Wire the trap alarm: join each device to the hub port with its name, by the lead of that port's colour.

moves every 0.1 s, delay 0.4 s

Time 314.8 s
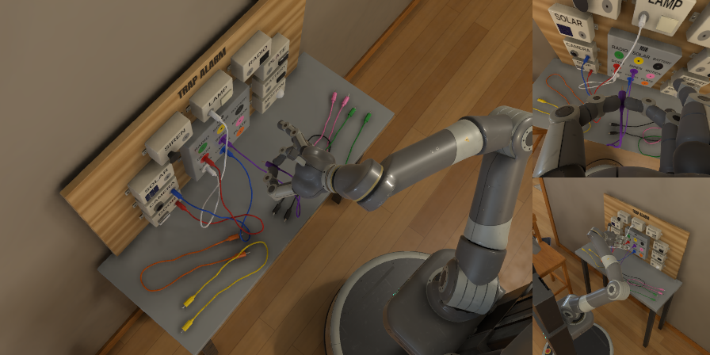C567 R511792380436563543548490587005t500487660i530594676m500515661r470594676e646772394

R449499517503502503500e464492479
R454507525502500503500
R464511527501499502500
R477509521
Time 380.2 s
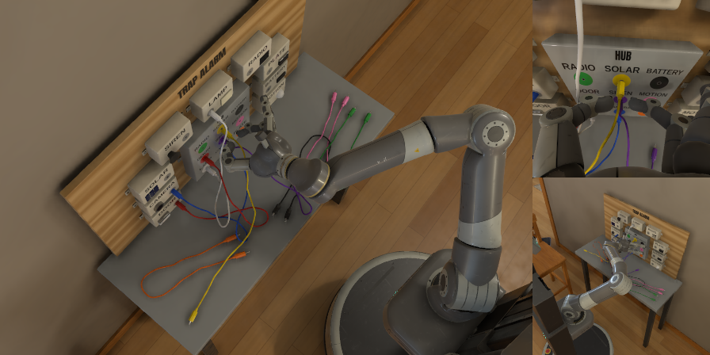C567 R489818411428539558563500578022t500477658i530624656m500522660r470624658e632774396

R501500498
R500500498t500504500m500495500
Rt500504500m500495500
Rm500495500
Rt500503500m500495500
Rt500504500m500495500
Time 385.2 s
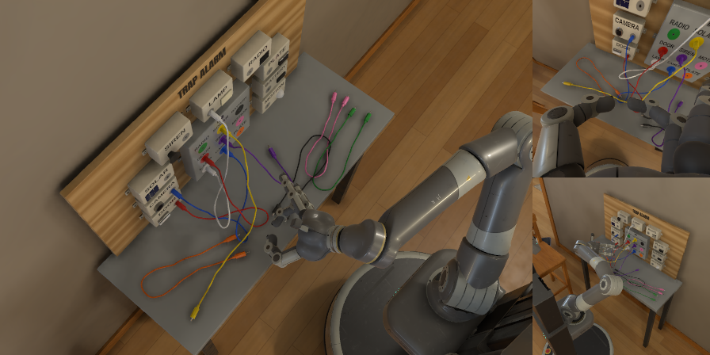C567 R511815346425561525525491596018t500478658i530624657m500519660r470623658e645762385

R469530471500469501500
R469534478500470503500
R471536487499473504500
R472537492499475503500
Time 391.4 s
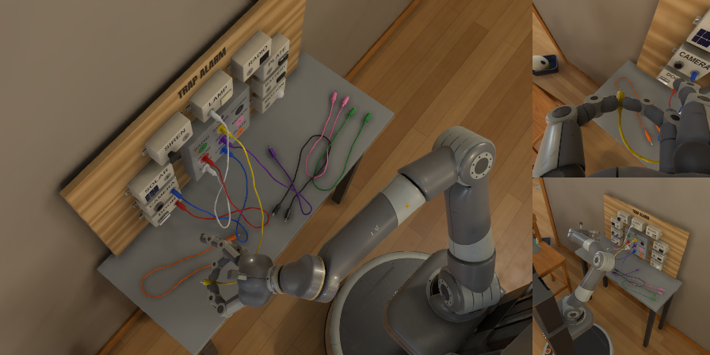C567 R479812319421560514513494599005t500484659i530594676m500512661r470595676e611753368

R482497559499511503500e489506510
R468505554499506502500t500518488m500473481r500499501e474515525
R458510546t500519487m500471479e464522530
R455511540t500519486m500471478r500499500e462525529
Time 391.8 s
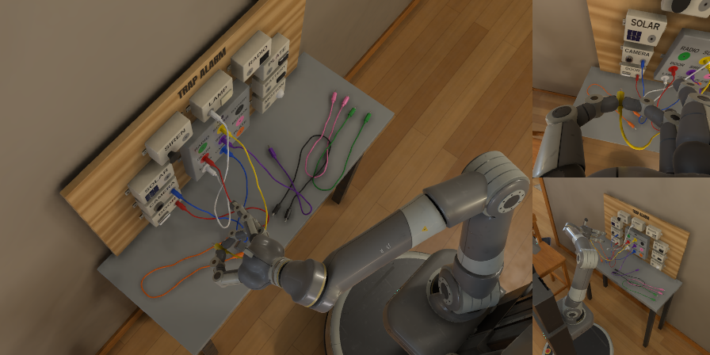C567 R485802337433559545554497584005t500484659i530594676m500512661r470595676e618743350

R460510534e466525525
R469507525e474521518
R478504517
R489501508
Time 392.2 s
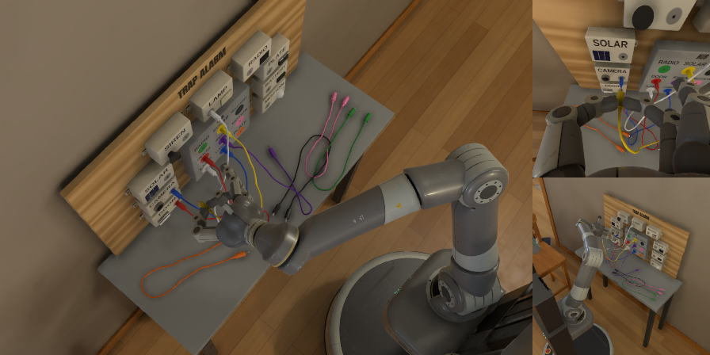C567 R472803361436558551563500578005t500484659i530594676m500512661r470595677e608749359

Rt500519487m500471479
Rt500516489i500498501m500475483r500498501
Rt500513492i500495502m500480488r500495502
Rt500512493i500511495m500482489r500510495
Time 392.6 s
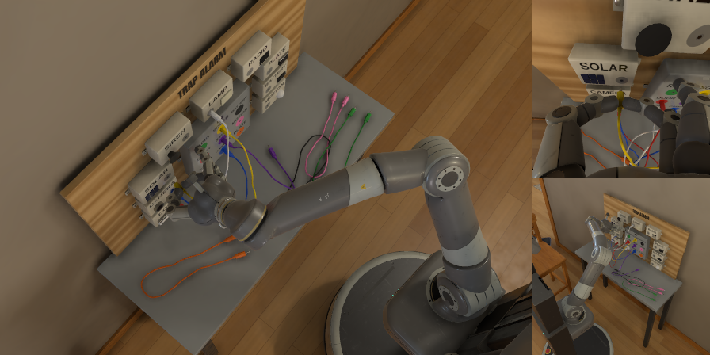C567 R458806373437558551563500578005t500484659i530594676m500512661r470594676e596758366

Ri500517491r500517491
Rt500512492i500517491r500517491
Ri500517489r500517489
Ri500516488r500515489
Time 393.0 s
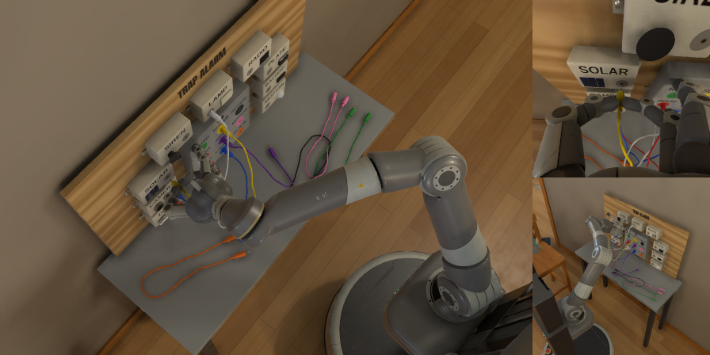C567 R457806373436558551562500578005t500484659i530592677m500512661r470592677e595759367

Ri500514489r500512491
Ri500509492r500508494
Rr500505496
hold
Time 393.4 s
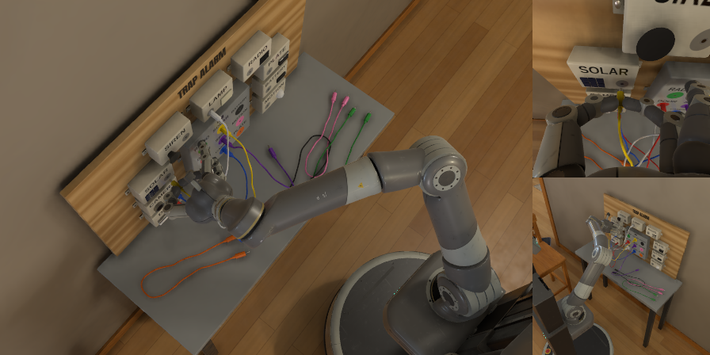C567 R457806373436557551562500578005t500484659i530612667m500512661r470611667e595759367

hold
R500500501501500501500
R499500503502500502500
R497500503
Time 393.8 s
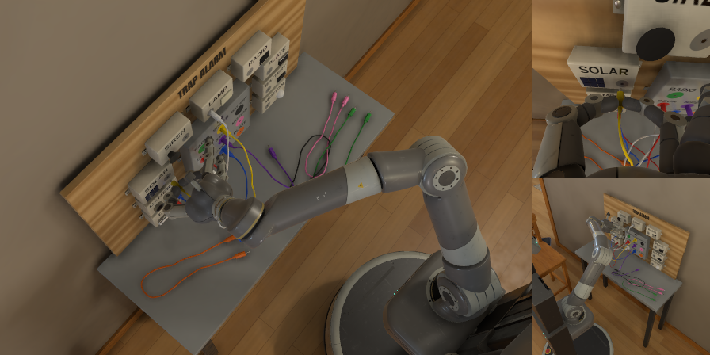C567 R457806373436557551562500578005t500484659i530625656m500512661r470624658e595759367

R497500503
R497500503
R497500503
R497500503
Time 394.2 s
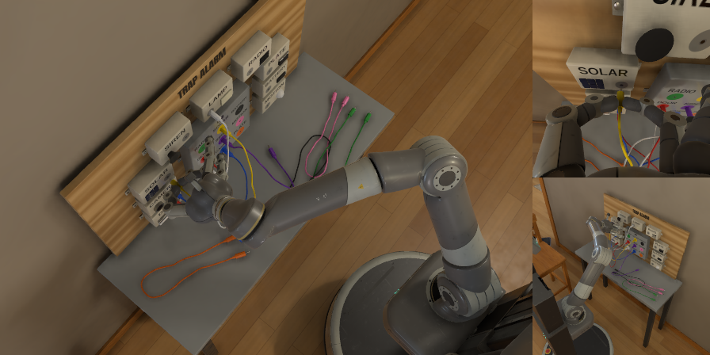C567 R457806374435555552562500578005t500484659i530626655m500512661r470625657e596758367

R497500502
R497500502
R497500502
R497500502
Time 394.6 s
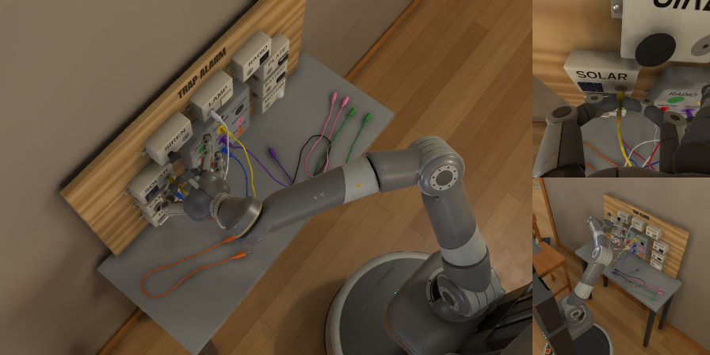C567 R455806375435556552562500578005t500484659i530626655m500512661r470625657e595759367

hold
hold
hold
hold
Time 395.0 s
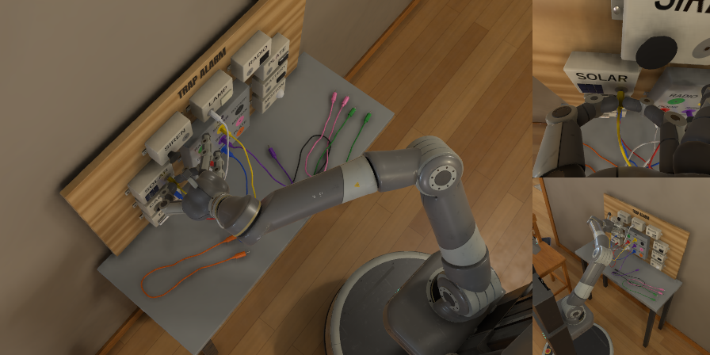C567 R455806375435556552562500578005t500484659i530626655m500512661r470625657e594760367

R499500502t500506496m500490495r500501499
R499500501t500499500m500499500r500499500
R500500501t500498500m500501500r500499500
R500500500t500497500m500503500r500500501
Rt500496500m500505500r500501500
R501500499t500493500m500509500
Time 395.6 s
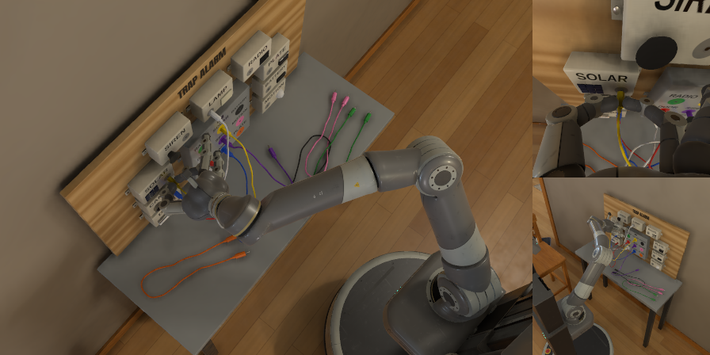C567 R455806375435556552562500578005t500484659i530626655m500512661r470625656e594760367

R503500497t500495499i500499501m500507499
R506501496501501501500r500503497
R507502494503501504500
R508504493505500506500
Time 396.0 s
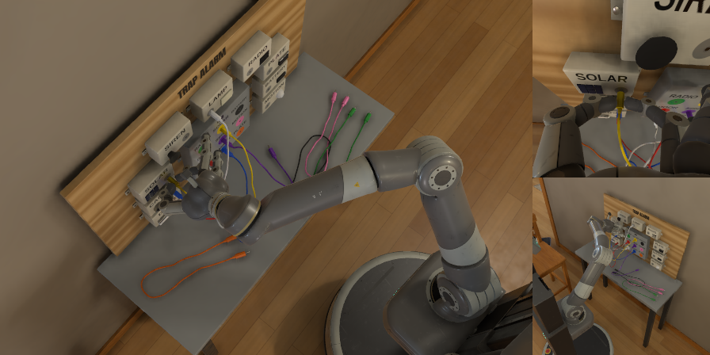C567 R455806375435555552562500578012t500480659i530626655m500516661r470625657e594760367

R506506494507499508500i500500501e508493495
R504508497507500509500r500503497e504496497
R502506499504500506500t500501500
R500501499502500503500t500501500
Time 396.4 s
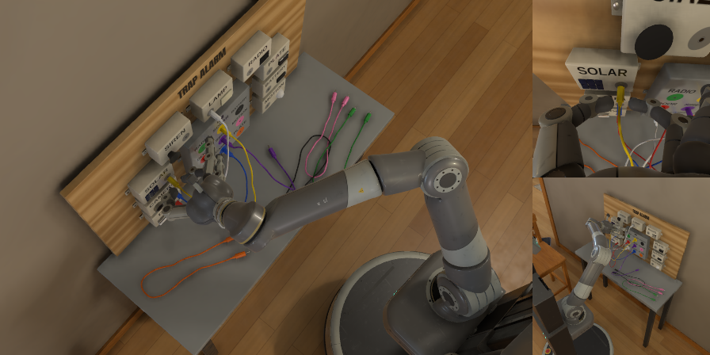C567 R457807373433551554563500578022t500476658i530625656m500521660r470623659e596758366

hold
R500501500
hold
hold
